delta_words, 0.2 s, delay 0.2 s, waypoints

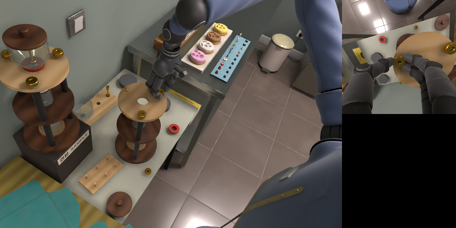R 96 720 691, 0 100 0, -74 0 -67, 21, tips 0 -23 177, 15 20 178, -15 19 178. Camera 1816, 14 77 62, 98 -18 0

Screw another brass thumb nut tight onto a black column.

R right 1 near 1 cw 44 close 15t500503500i500498500m500498499
